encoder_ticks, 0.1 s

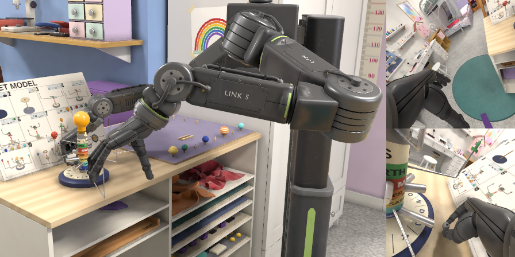R joints 46 20 -57 64 46 -45 18, 619 -73 24, -6 15 -99, 94 35 0, 4, tips 12 27 104, 14 50 106, 6 38 54, -8 35 48, -18 35 44. L joints 115 134 -113 134 66 -62 14, 287 471 216, 0 0 -100, -99 -17 0, 81, tips 13 10 103, 18 -89 104, 3 -90 105, -11 -90 102, -24 -88 86. Torso joints 809. Base. Camera 57 1223 525, 13 -95 -27, -99 -14 2
2566,2273,1396,2776,2568,1535,2250,4,12,27,104,14,50,106,6,38,54,-8,35,48,-18,35,44,3352,3577,766,3576,2803,1340,2202,81,13,10,103,18,-89,104,3,-90,105,-11,-90,102,-24,-88,86,809,0,0,2048

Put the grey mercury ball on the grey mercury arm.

2569,2276,1396,2782,2569,1530,2248,0,13,36,102,15,40,103,6,38,54,-9,36,48,-18,35,44,3352,3577,766,3577,2802,1340,2202,81,13,10,103,18,-89,104,3,-90,105,-11,-90,102,-24,-88,86,809,0,0,2048
